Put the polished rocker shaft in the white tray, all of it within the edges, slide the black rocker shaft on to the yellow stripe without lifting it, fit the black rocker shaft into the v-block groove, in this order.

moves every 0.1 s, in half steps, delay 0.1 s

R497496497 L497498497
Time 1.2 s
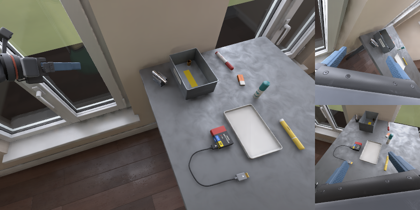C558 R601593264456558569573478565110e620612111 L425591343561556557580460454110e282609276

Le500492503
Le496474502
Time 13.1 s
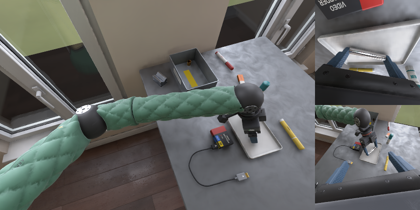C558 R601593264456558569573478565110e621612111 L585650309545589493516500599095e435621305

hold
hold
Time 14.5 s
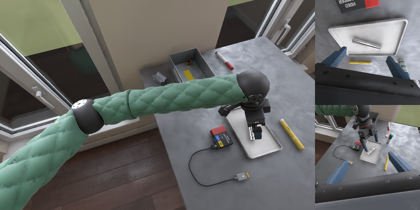C558 R601593264456558569573478565110e621612111 L581637311543590493509503600110e434614308

L436462569492482506460
L435474573494484508460
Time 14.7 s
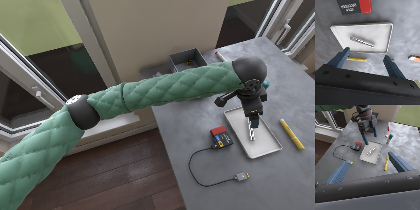C558 R601593264456558569573478565110e621612111 L574629319540591494501507600072e428609312

L434484575494484508460
L431484578494484508460
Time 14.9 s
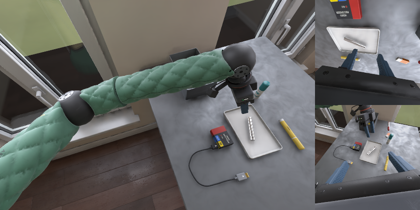C558 R601593264456558569573478565110e620612111 L567627327538592494495509599034e423608314

L433486577492484506475
L432484574492484506500e474482513
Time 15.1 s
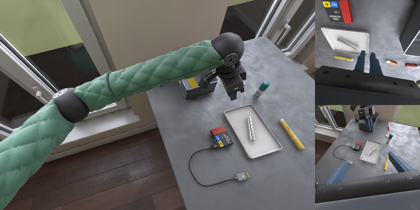C558 R601593264456558569573478565110e620612111 L562626334537593494490511599004e421607314

L432486574494484508500
L435490573494486508500
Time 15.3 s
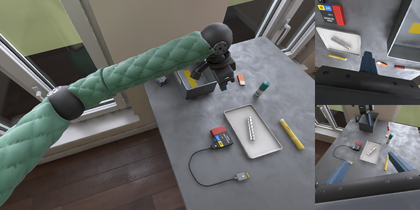C558 R601593264456558569573478565110e621612111 L553625344534594493482514597000e414605317

L440496567494486508500
L450504555495486506500
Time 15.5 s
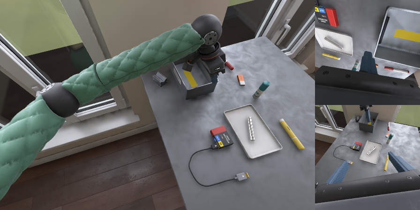C558 R601593264456558569573478565110e620612111 L547624352532594492477516596000e412604318

L468514533497490503500
L485518516499494502500
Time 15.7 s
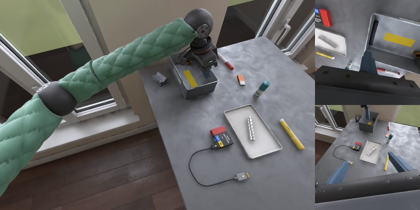C558 R601593264456558569573478565110e620612111 L542625357530595492472517594000e410604318

L495510503
hold
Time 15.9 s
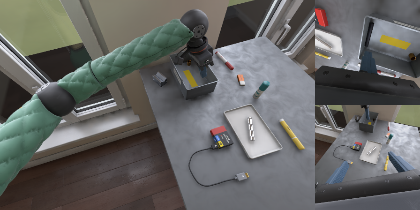C558 R601593264456558569573478565110e620612111 L541628358530595492470518594000e409605318

hold
L499536492
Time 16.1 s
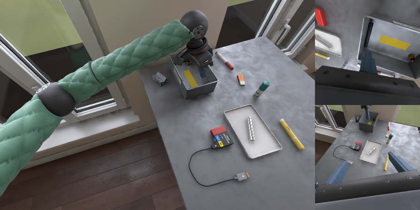C558 R601593264456558569573478565110e620612111 L541628358530595492470517594000e409605318

L500572484e508538491
L501582480499500502500
